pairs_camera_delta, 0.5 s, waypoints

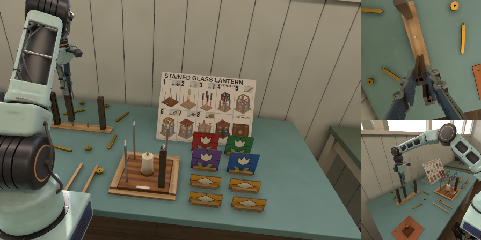R -476 -130 1051, -8 85 51, -7 51 -86, 22. Base. Camera 657, 8 -85 -51

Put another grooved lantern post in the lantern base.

position x=+34 y=-48 z=-52 rotation rx=-0.5 ry=+6.9 rz=+4.2 grip=-22 | base forward=+0 left=+0 turn_left=+0.0
